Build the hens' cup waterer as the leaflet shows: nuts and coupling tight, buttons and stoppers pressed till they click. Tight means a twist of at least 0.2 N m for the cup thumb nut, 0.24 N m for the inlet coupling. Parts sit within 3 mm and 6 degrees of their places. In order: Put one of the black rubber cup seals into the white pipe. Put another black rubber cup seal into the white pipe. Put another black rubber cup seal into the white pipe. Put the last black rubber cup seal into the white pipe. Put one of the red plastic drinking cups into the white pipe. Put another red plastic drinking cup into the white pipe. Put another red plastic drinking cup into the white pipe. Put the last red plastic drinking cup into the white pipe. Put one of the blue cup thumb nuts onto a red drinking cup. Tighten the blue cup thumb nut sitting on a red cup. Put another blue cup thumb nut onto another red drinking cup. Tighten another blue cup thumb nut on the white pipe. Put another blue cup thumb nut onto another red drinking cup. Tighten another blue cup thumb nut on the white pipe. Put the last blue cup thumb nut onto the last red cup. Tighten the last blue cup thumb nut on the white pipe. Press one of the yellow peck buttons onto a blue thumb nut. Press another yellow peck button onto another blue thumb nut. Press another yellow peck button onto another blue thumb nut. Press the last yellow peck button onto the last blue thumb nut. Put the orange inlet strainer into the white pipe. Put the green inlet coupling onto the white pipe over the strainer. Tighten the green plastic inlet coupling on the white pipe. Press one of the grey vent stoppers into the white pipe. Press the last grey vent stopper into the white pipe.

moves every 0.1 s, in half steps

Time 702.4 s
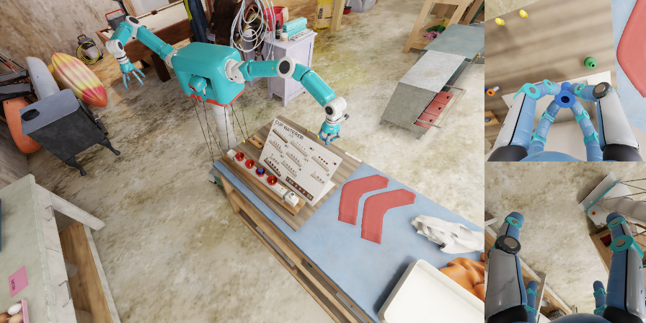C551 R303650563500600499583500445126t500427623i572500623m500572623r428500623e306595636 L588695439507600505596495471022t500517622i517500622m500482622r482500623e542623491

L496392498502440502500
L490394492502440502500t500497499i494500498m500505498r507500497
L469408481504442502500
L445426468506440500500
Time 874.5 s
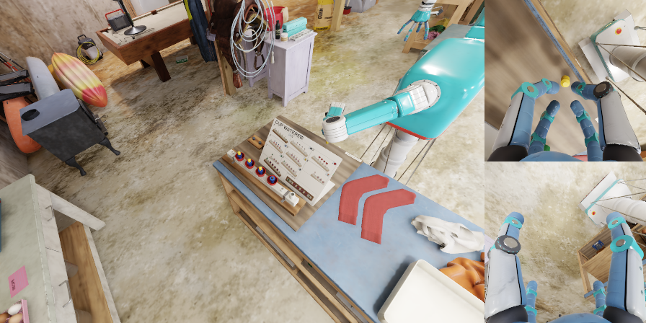C551 R738650589499600500422499437126t500427623i572500623m500572623r428500623e807595564 L606738477500600500563500578026t500520623i520500623m500480623r480500623e581658415

L500542500
L502540500
L500532500
L500518498
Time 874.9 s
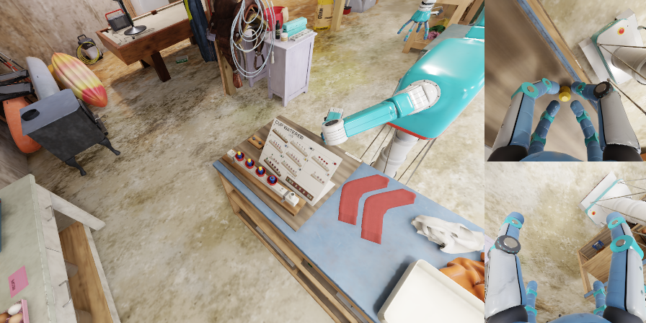C551 R738650589499600500422499437126t500427623i572500623m500572623r428500623e807595564 L606747477500600500563500578026t500520623i520500623m500480623r480500623e582664416

hold
hold
hold
Lt500495500i492500500m500508500r508500500
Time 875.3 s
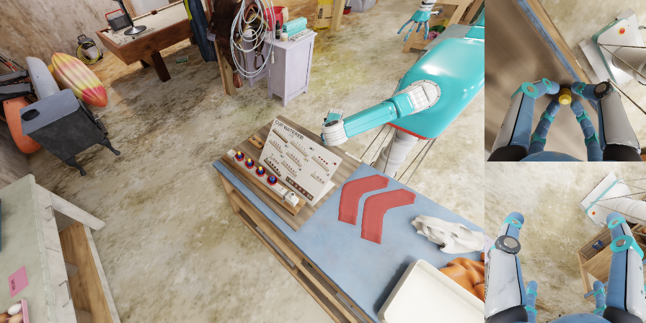C551 R738650589499600500423499437126t500427623i572500623m500572623r428500623e807595564 L606748477500600500563500578026t500520623i520500623m500480623r480500623e582664416

Li490500500m500510500r510500500
Lt500495500i495500500m500505500r505500500
Lt500495500i495500500m500506500r506500500
Lt500495500i500500499m500501500r501500500
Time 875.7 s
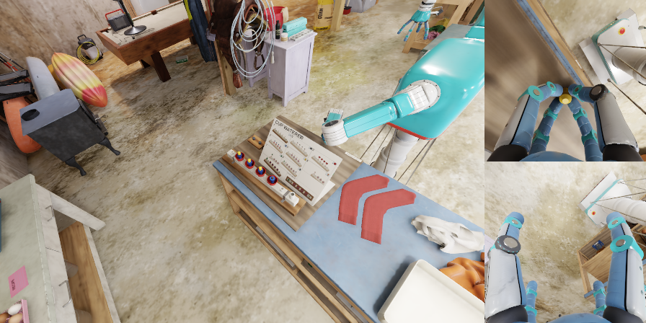C551 R738650589499600500422499437126t500427623i572500623m500572623r428500623e807595564 L606748477500600500563500578015t500515623i514500623m500486624r486500624e582664416

Lt500498499i496500498m500505498r505500498
Lt500496497i492500496m500509495r509500495
hold
Lm500508496r507500496
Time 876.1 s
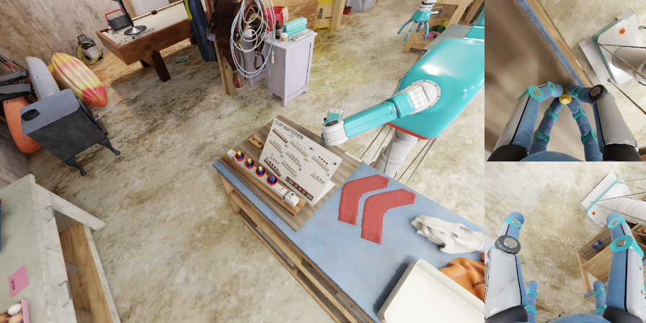C551 R738650589499600500423499437126t500427623i572500623m500572623r428500623e807595564 L606748477500600500563500578012t500513623i513500623m500488623r488500623e582664416

hold
L502484500e496488502
L502460500e492470500
L500432500500494500500e492460492
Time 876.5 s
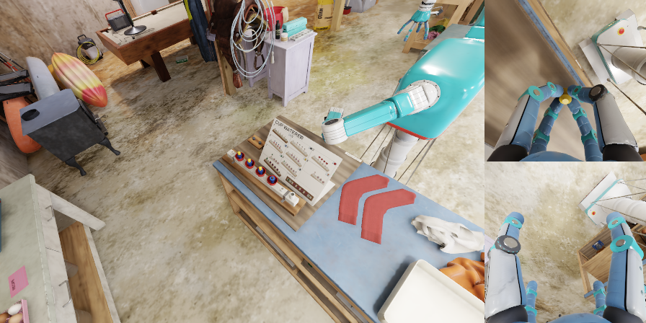C551 R738650589499600500423499437126t500427623i572500623m500572623r428500623e807595564 L606744477500600500563500578012t500513623i513500623m500488623r487500623e581661416

L500410498500484500500e493452484
L502396496500476500500e493440482
L502392498500472500500
L502392500500468500500
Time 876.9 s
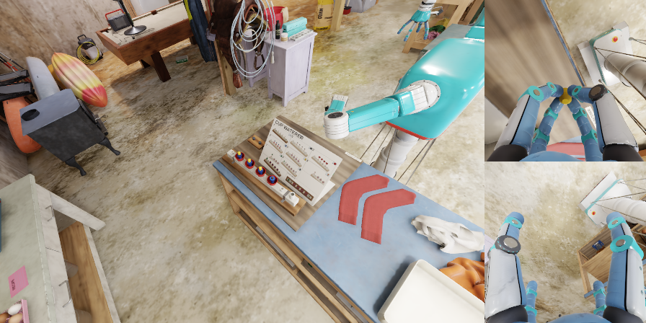C551 R738650589499600500423499437126t500427623i572500623m500572623r428500623e807595564 L606723477500600501549500587012t500513623i513500623m500488623r487500623e580649413

L502392498500468500500
L500394496498468498500
L498394494498468498500
L491396486500468500500
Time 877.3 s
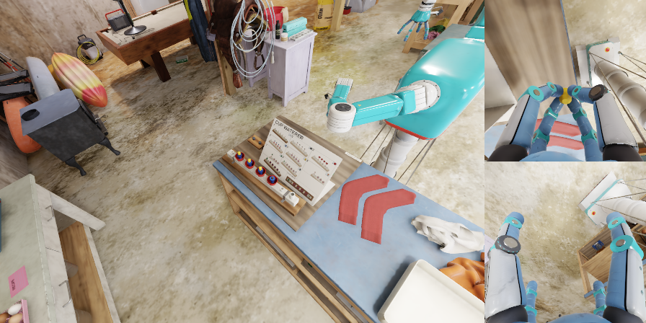C551 R738650589499600500423499437126t500427623i572500623m500572623r428500623e807595564 L605699477500600500526500597012t500513623i513500623m500488623r488500623e581636409

L481404471500468500500
L466420449500468500500
L451442432500468500500
L443462422500468498500
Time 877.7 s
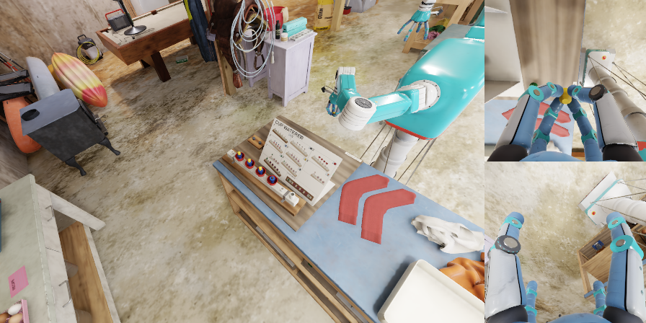C551 R738650589499600500423499437126t500427623i572500623m500572623r428500623e807595564 L598682467500600500502500600012t500513623i513500623m500488623r488500623e589622395

L441478418500468498500
L439486416500470500500
L436490415500470500500
L436490415500468500500e560466462
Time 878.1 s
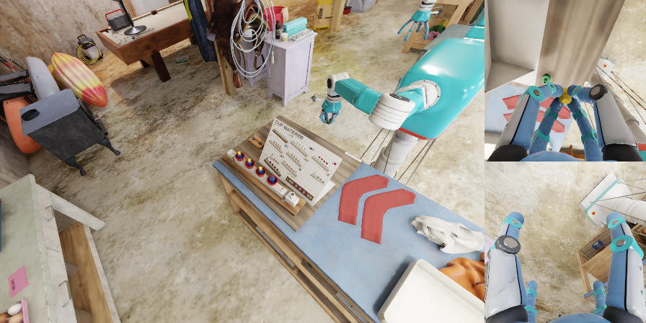C551 R738650589499600500423499437126t500427623i572500623m500572623r428500623e807595564 L584679449500600501478500598012t500513623i513500623m500488623r488500623e606610381

L437490417498468500500
L437490417500468500500
L436490415500468500500
L438488414500468502500
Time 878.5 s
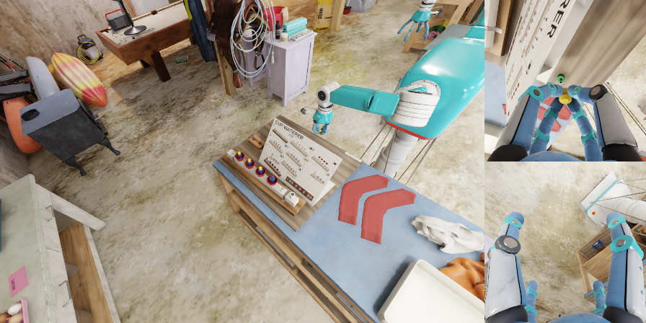C551 R738650589499600500422499437126t500427623i572500623m500572623r428500623e807595564 L570677430500600501455500589012t500513623i513500623m500488623r488500623e615605376

L439490416498468502500
L437490417500468500500
L437490417500468500500
L439498416500470500500
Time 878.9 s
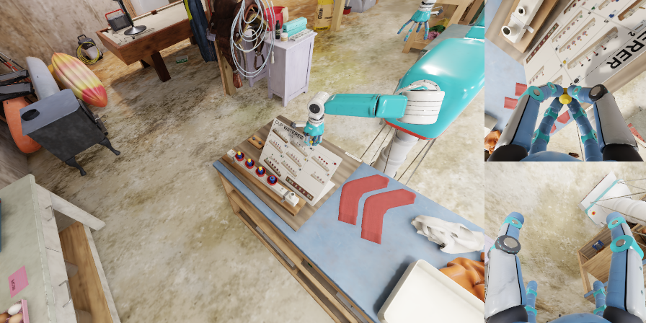C551 R738650589499600500422499437126t500427623i572500623m500572623r428500623e807595564 L556675411500600500434500575012t500513623i513500623m500488623r488500623e617604375

L439512418500468500500e478518503
L439528422498468500500
L441544428498468500500
L447560436500468500500
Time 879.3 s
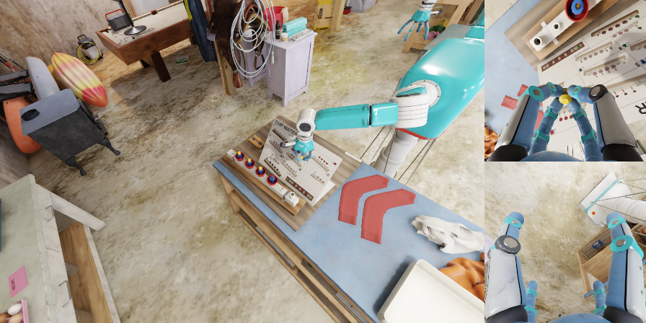C551 R738650589499600500423499437126t500427623i572500623m500572623r428500623e807595564 L544679396500600500420500560012t500513623i513500623m500488623r488500623e610608377

L452572444500468502500
L456578448500470502500
L458578452500470500500
L462568457498472500500
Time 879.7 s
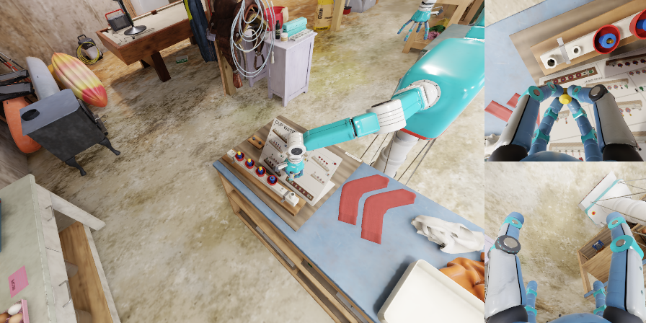C551 R738650589499600500422499437126t500427623i572500623m500572623r428500623e807595564 L533698382500600501407500536012t500513623i513500623m500488623r488500623e600618382

L471552467498478502500
L483530481500486502500
L494510492
hold
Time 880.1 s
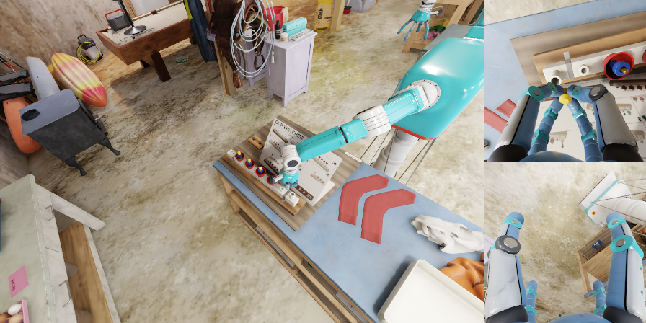C551 R738650589499600500422499437126t500427623i572500623m500572623r428500623e807595564 L528706377500600500403500525012t500513623i513500623m500488623r488500623e595624385

hold
B504500500
B516500501
B531500502
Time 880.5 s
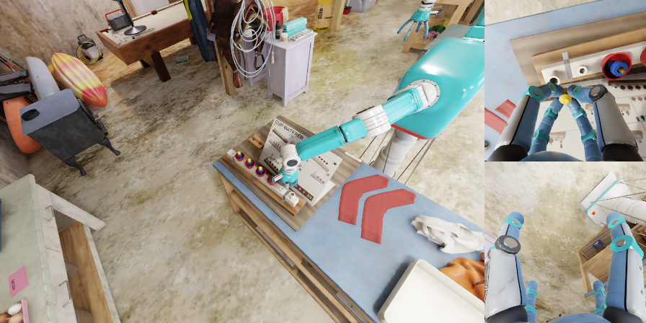C551 R737650590499600500423499437126t500427623i572500623m500572623r428500623e805595567 L527705378499600500403499525012t500513623i513500623m500488623r488500623e593624387

B543500502
B548500502
B547500503
B538500503
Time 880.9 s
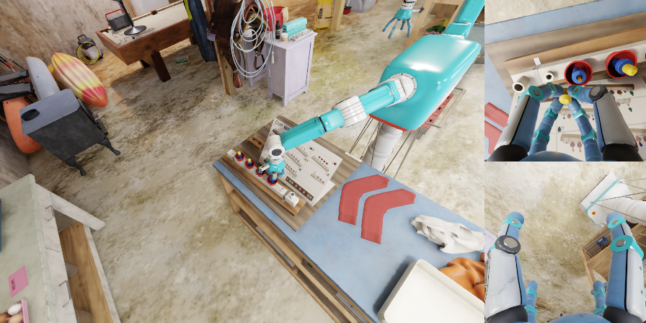C551 R722650607499600500423499436126t500427623i572500623m500572623r428500623e791595582 L514706394500600500403500525012t500513623i513500623m500488623r488500623e581624402

B525500501
hold
hold
hold
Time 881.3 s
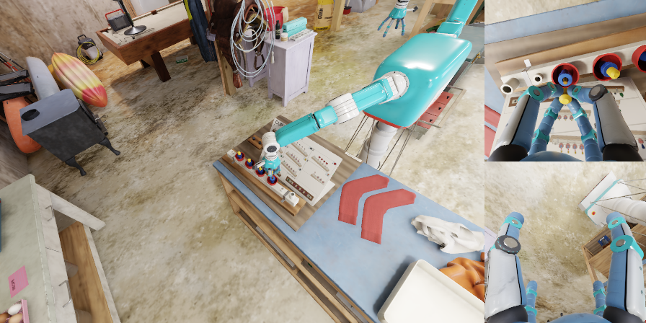C551 R718650611499600500423499436126t500427623i572500623m500572623r428500623e787595587 L511706397500600500403500524012t500513623i513500623m500488623r488500623e577624406

L500498500
hold
hold
hold
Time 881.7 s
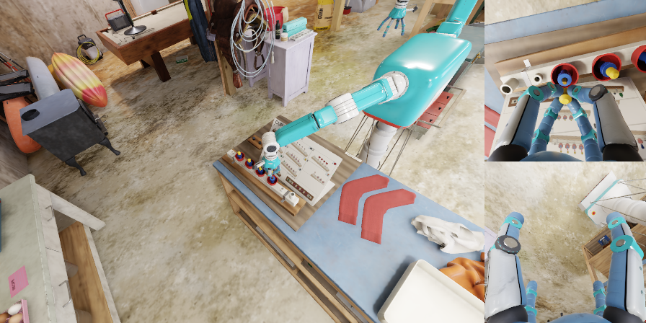C551 R718650611499600500423499436126t500427623i572500623m500572623r428500623e787595587 L511706398500600500403500524012t500513623i513500623m500488623r488500623e577624406

hold
Li493501497r506501497
hold
B500500500
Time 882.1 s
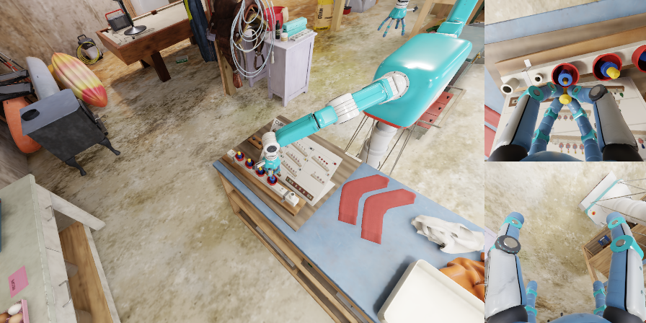C551 R718650611499600500423499436126t500427623i572500623m500572623r428500623e787595587 L511706397500600500403500524012t500513623i513500623m500488623r487500623e577624406

hold
hold
hold
hold
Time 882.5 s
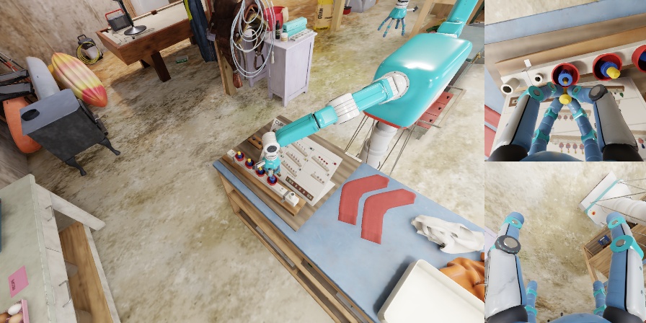C551 R718650611499600500423499436126t500427623i572500623m500572623r428500623e787595587 L511706397500600500403500524012t500513623i513500623m500488623r487500623e577624406

L504512502t500496498i491501496m501510495r509501496
L506526504t500493496i487501493m501514492r513501493
L504532504i487501493m501514492r513501493
L502532502i487501493m501514492r513501493
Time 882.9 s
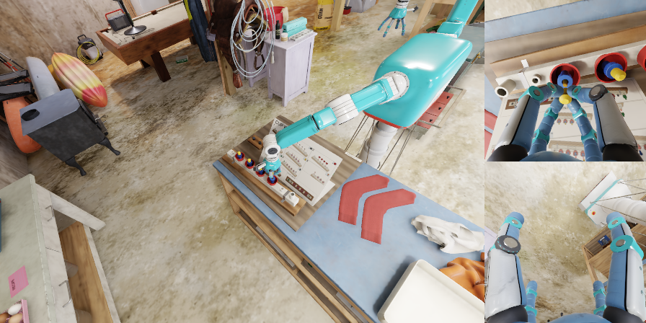C551 R718650611499600500423499436126t500427623i572500623m500572623r428500623e787595587 L511711398500600500403500524011t500513622i512500623m500488623r488500623e577626406

L502528500i487501493m501514492r513501493
L502522500i487501493m501514492r513501494
L500516500i487501493m501514492r513502493
L500512500i487502493m501514492r513502493
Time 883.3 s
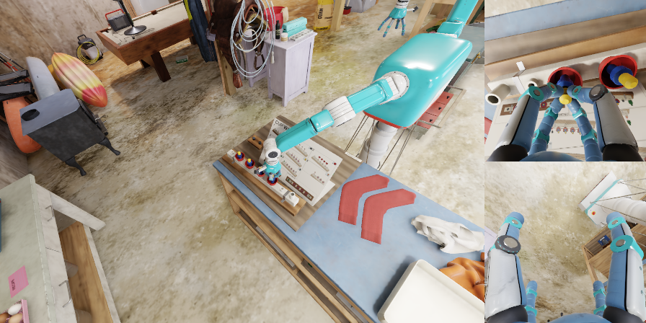C551 R718650611499600500423499436126t500427623i572500623m500572623r428500623e787595587 L512716398500600500403500524011t500513622i512500623m500489623r488500623e575629407

L502510500i487502493m501514492r513502493
L500510500i487502493m501514492r513502493
L500510500i487502494m501513493r513502494
L500514500i487502494m501513493r513502494
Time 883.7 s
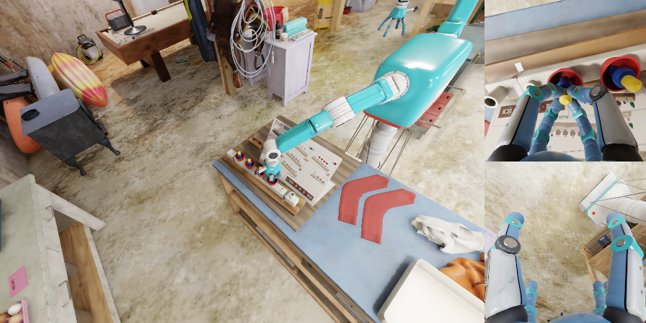C551 R719650611499600500423499436126t500427623i572500623m500572623r428500623e787595587 L512718398499600500403499524011t500513622i512500622m500489623r488500623e575630408

Li487502494m501513493r512502494
L500510500i487502494m501513493r513502494
L500502500i487502493m501513493r513502493
L500496500i487502493m501513493r513502493
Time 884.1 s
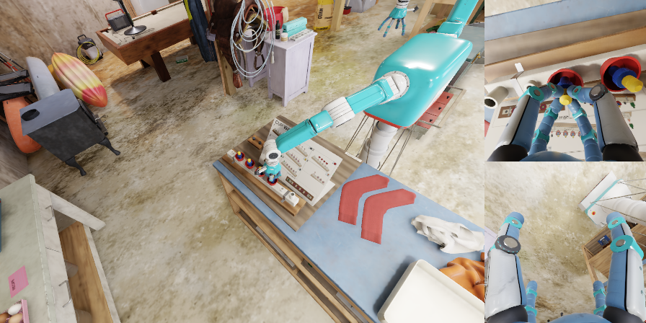C551 R718650611499600500423499436126t500427623i572500623m500572623r428500623e787595587 L512718398499600500403499524011t500513622i512500623m500489623r488500623e575630408

L500496500i487502493m501513493r513502493
Li487502493r513502493
L500496500i487502493r513502493
Li487502493r513502493
Lt500495498i490501495m500510495r510502495
Lt500498499i497501498m500504498r503501498
Lt500501500i501500500m500499500r499500500
Lt500502500i502500500m500498500r498500500
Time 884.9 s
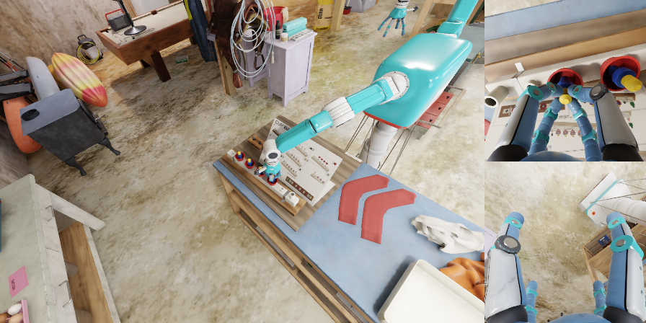C551 R718650611499600500423499436126t500427623i572500623m500572623r428500623e787595587 L512717398500600500403500524014t500514623i513500623m500487623r486500623e575629407

L500494500t500503500i503500500m500497500r497500500
L502474500t500504500i504500500m500496500r496500500
L504456496500494500500t500508500i509500500m500490500r490500500
L517464481500472500500
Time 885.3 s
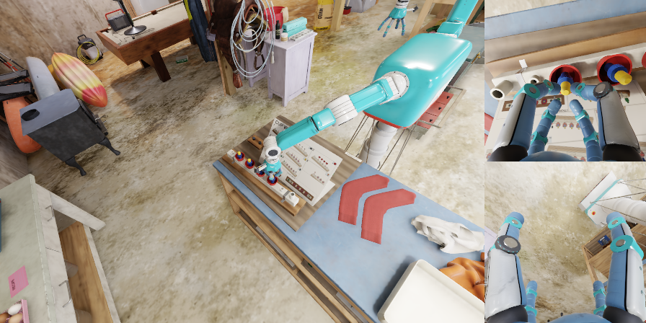C551 R718650611499600500423499436126t500427623i572500623m500572623r428500623e787595587 L512711398499600500402499520026t500520623i519500623m500481623r481500623e576626406

L533480465500444498500i507500500
L552494444502420498500t500503500
L565502429502406500500t500501501
L573504421500400498500t500501501
